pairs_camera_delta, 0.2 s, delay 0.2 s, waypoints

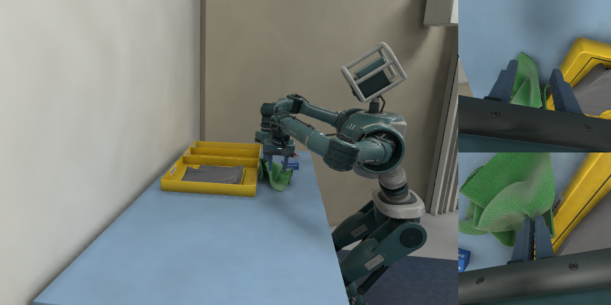R 166 23 1599, -2 97 25, -81 13 -58, 4. L 187 58 1413, 1 82 58, -99 -6 10, 44. Base. Camera 555, 2 -96 -26

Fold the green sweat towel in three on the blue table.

R: position x=+0 y=+2 z=+0 rotation rx=+0.0 ry=-0.6 rz=-0.1 grip=-4 | L: position x=+4 y=+0 z=+1 rotation rx=+0.6 ry=-4.9 rz=-1.1 | base forward=+0 left=+0 turn_left=+0.0
